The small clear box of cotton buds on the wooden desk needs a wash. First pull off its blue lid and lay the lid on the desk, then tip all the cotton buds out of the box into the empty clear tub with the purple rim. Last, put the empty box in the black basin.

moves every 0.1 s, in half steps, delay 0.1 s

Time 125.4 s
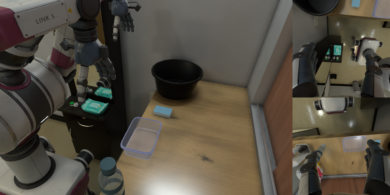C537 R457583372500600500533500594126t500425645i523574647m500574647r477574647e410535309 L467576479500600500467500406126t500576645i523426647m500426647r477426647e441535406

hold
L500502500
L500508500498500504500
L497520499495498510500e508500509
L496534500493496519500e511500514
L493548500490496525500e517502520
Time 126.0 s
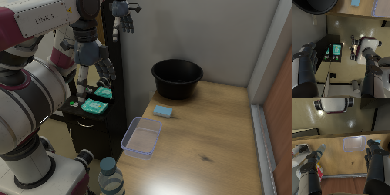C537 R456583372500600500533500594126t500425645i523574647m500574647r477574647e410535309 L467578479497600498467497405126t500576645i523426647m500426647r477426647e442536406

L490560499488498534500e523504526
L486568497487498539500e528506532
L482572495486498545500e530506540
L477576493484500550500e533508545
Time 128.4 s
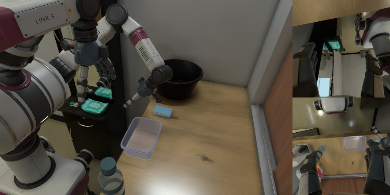C537 R457583372500600500533500594126t500425645i523574647m500574647r477574647e410535309 L483649443448581529446495416126t500576645i523426647m500426647r477426647e465558472

L552466448484480460500e489522542
L546466457485480465500e487516536
L538468467486482471500e492518529
L531468474489484479500e490512525
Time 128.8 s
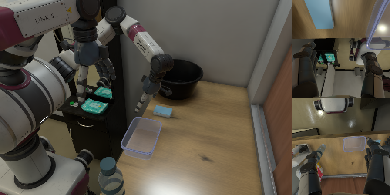C537 R456583372500600500533500594126t500425645i523574647m500574647r477574647e410535309 L495643431471595515458501409126t500576645i523426647m500426647r477426647e463562480

L523474481492488484500e494508516
L516482488494492487500e495504510
Le499504506
L502496499
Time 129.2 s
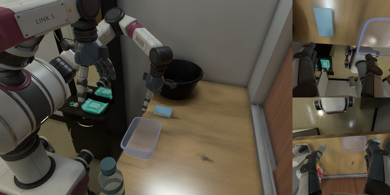C537 R457583372500600500533500594126t500425645i523574647m500574647r477574647e410535309 L500637427483598507466501406126t500576645i523426647m500426647r477426647e462564484

L500500500
hold
hold
hold
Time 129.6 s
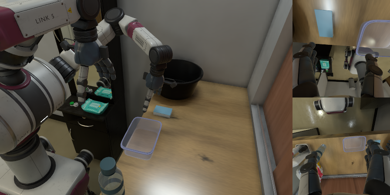C537 R457583372500600500533500594126t500425645i523574647m500574647r477574647e410535309 L501637426484598506467500406126t500576645i523426647m500426647r477426647e462564484

R507506500501500497500
R534526498503500493500
R570554494503498486500e518514503
R601582488503494479500e525518506
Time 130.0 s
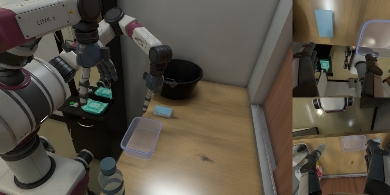C537 R459585372502600500533499594126t500425645i523574647m500574647r477574647e411536308 L500637426484598506467500406126t500576645i523426647m500426647r477426647e462564484

R624604479501490471500e529522505
R636618464499484465500e531524504
R637626451495478463500e533528503
R627626443491472463500e532530501
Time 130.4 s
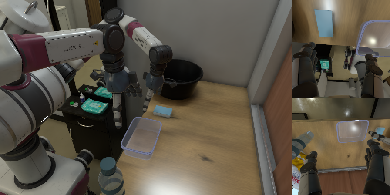C537 R484605368520598502526493596126t500425645i523574647m500574647r477574647e417541310 L501637426484599506467500406126t500576645i523426647m500426647r477426647e462564484

R607616442489468464500e529528501
R580598447488468470500e522524498
R556574458489472476500e516518499
R536552470492480484500e511512502
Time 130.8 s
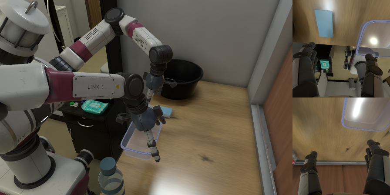C537 R507629357541591502504497600126t500425645i523574647m500574647r477574647e424547310 L501637426484599506467500406126t500576645i523426647m500426647r477426647e462564484

R516528485496488490500e504504502
Re498498501
hold
hold
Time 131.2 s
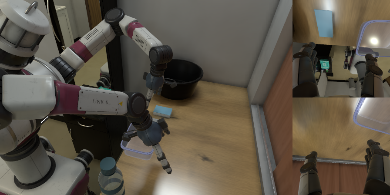C537 R511636353547588503493500600126t500425645i523574647m500574647r477574647e426549310 L501637426484598506467500406126t500576645i523426647m500426647r477426647e462565484

R502502499
hold
Li500496498r500496498
Li500487494r500487494
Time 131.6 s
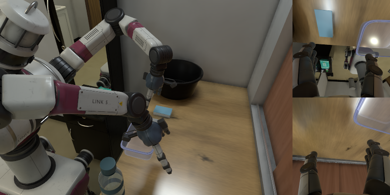C537 R511636353547588503493500600126t500425645i523574647m500574647r477574647e426549310 L501637426484598506467500406126t500576645i523426647m500426647r477426647e462565484

Li500481490r500481490
Li500477486r500477486
Li500483488r500483488
Li500490492r500490492
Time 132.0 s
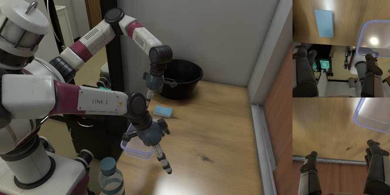C537 R511636353547588503493500600126t500425645i523574647m500574647r477574647e426549310 L501637426484598506467500406126t500576645i523407637m500426647r477407637e462565484

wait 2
Li500498498
Ri500504498r500504498
Ri500513494r500513494
Ri500518490r500518490
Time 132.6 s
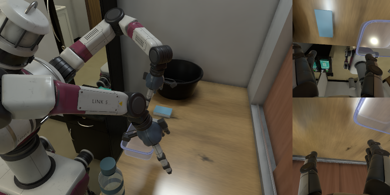C537 R511636353547588503493500600126t500425645i523576646m500574647r477576646e426549310 L501637426484598506467500406126t500576645i523399631m500426647r477399630e462565484

Ri500524485r500523485
Ri500516489r500516489
Ri500510492r500512492
Ri500504496r500505496
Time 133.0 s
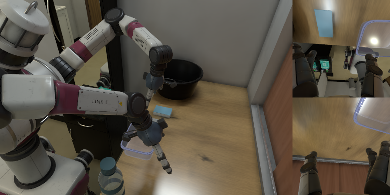C537 R511636353547588503493500600126t500424645i523599632m500574647r477599632e426549310 L501637426484598506467500406126t500576645i523399631m500426647r477399630e462565484

hold
Rt500503500m500497500 Lt500497500i500498498m500503500
Rt500512500m500489500r500502498 L515506498t500488500m500512500e510510496
Rm500488500 L534514498498500501500m500512500e519522493
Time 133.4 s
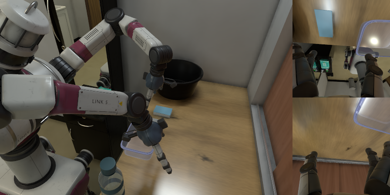C537 R511636353547588503493500600126t500426645i523602629m500572647r477599632e426549310 L501637426484598506467500406126t500574645i523400631m500428647r477399630e462565484

R501500502t500510499m500489499 L559520496t500490499m500511499e530522476
Rt500508499m500490499 L579520495t500492499m500511499e540518458
Rt500507500m500489500 L574514493t500493500m500512500
Rt500506500m500488500 L553510495t500494500m500513500
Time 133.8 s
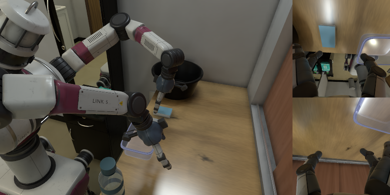C537 R512636353547588503493500600099t500439645i523602629m500556646r477599632e426549310 L514641425483598505467499406099t500561645i523400632m500444646r477399630e468569479

Rt500506500m500487500 L531506497t500494500m500506500
Rt500507500m500495500 Lt500493500m500505500
Rt500508500m500495500 Lt500492499m500503500
Rt500509500 Lt500491499
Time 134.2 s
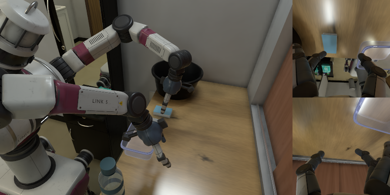C537 R511636353547588503493500600081t500446645i523602629m500545646r477599632e426549310 L519642425483598505467499406083t500554645i523400632m500453646r477399630e471570474

Rt500509500 Lt500496500i500498498m500511499r500499499
Rt500504500i500499501m500489499r500502498 Lt500500501m500501500
R500512500499500503500t500501500i500501500m500499500r500503497e502500515 L500512500t500498500i500497497e497478481
R502532499500500504500t500502499e504502533 L501532497501500502500t500499500i500497497m500499501e494444445
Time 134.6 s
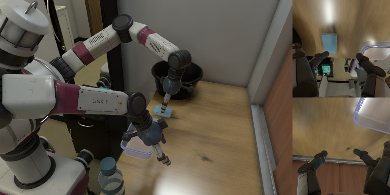C537 R511636353547588503493500600067t500453645i523602629m500538646r477599633e426549310 L519642425483598505467499406073t500550645i523401632m500459646r477399631e471570474

R502546499t500503500e504506540 L502544499502500503500t500496499i500496496m500498500r500498498e492432415
R502540499e506514517 L504536502t500497500i500497498e499482465
R500514500t500502500e505518482 L502514503498498497500e503532531
R498492504500500496500m500501500e500510474 L498494504497500495500i500497497r500497497e501536547
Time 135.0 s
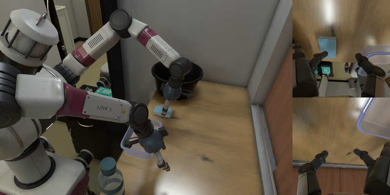C537 R512644352545589503493499600068t500455645i523603629m500541646r477598633e427551316 L520650425482598506467500406072t500547645i523400631m500457646r477400631e471561463

R498490501e499502487 Le499516524
Re499498498
R498500501
hold
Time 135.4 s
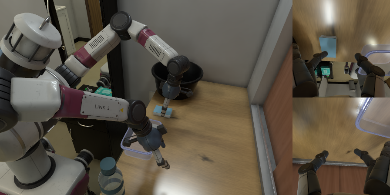C537 R511642353547588503493500600067t500456645i523603629m500542646r477598633e427552312 L519648425484599505467499406072t500546645i523397629m500456646r477399631e470566470

hold
L499506506e504512510
L498516515502500499500e504522521
L501534528e507538533
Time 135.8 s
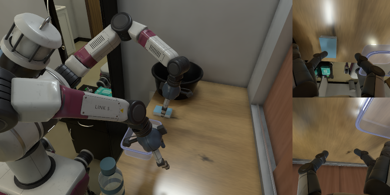C537 R511643353547588503493500600067t500456645i523603629m500542646r477598633e427552312 L519650426484598505467500406072t500546645i523397629m500456646r477399631e471567470

L501542535e506552546
L501546539e507558545
L501546535e506552536
L503540524e504540526
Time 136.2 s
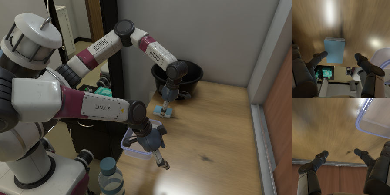C537 R511643353547588503493500600068t500456645i523603629m500542646r477598633e427552312 L519658433484598506467500406072t500546645i523397629m500456646r477399631e472576479

L503534517e504532514
L504526510e504520507
L503516505e504512502
L499510503500500500500e503504498
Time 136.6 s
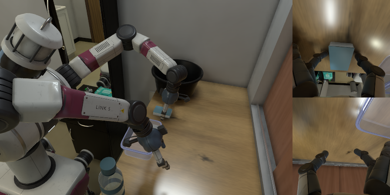C537 R511643353547588503493500600068t500456645i523603629m500542646r477598633e427552312 L520664436484599506467500406072t500546645i523397629m500456646r477399631e472583482

Le502502499
Lm500500501
hold
hold
L499506503t500495500m500505501r500498498
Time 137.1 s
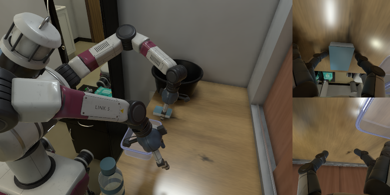C537 R511643353547588503493500600068t500456645i523603629m500542646r477598633e427552312 L520664436484599506467500406072t500546645i523397629m500456646r477399631e473583482

L500502504
L500500504m500505500
Lt500495500m500505500
Lt500495500m500505500
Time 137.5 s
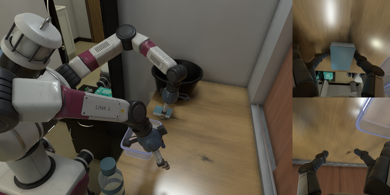C537 R511643353547588503493500600068t500456645i523603629m500542646r477598633e427552312 L520664437484598506467501406065t500543645i523397629m500460646r477400632e472583483

Lt500495500m500505500
Lt500495500m500505500
Lt500495500m500505500
Lt500495500m500505500
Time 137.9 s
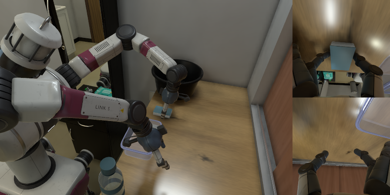C537 R511643353547588503493500600068t500456645i523603629m500542646r477598633e427552312 L520664437484598506467500406056t500538645i523397629m500465646r477400632e472583483

L500500500t500499500m500501500
L498492494t500490498i500503502m500516497r500499499
L499482487t500479495i500506505m500532490r500501501
L505466473500498500500t500470490i500506505m500543482r500505504
L513452461500496500500t500471491i500506505m500541483r500506505
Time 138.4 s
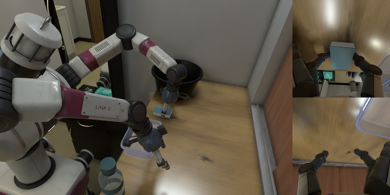C537 R511643353547588503493500600068t500456645i523603629m500542646r477598633e427552312 L520662435484598506467500406050t500536645i523400631m500468646r477401633e472582482

L529444444500492500500t500469490i500506505m500542482r500507505
L540442432500490500500i500507505r500506504e527480431
L542452421501490502500i500507504e532490423
L537464413500488500500i500507504r500505503e530490417
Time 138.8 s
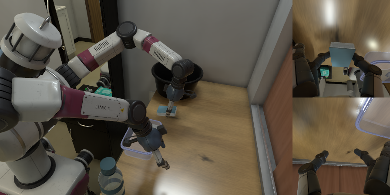C537 R511643353547588503493500600068t500456645i523603629m500542646r477598633e427552312 L525651425484598505471500404049t500535644i523407637m500468646r477409638e476577472

L529478404500486500500i500507504r500506503e528496414
L522490396500486500500i500507504r500506503
L518500394500486500500i500507504r500505503
L515502393499484498500i500507503r500505503
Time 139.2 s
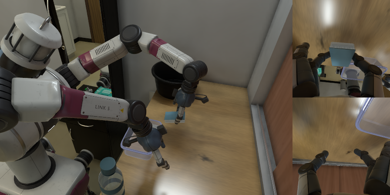C537 R511643353547588503493500600068t500456645i523603629m500542646r477598633e427552312 L532646405482598504481501402049t500535644i523416642m500468646r477416642e482576453

L508506393499484498500
L503514392499484498500
L499522394499484498500e510530415
L500526396499484498500
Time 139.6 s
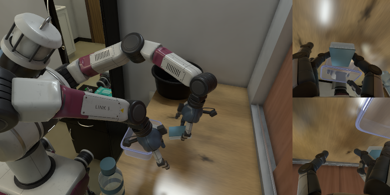C537 R511643353547588503493500600068t500456645i523603629m500542646r477598633e427552312 L534647382482598502492501400049t500535644i523423645m500468646r477420645e485579433

L505536402499486498500
L507546410499488498500
L509552428500490500500
L511552446500492500500
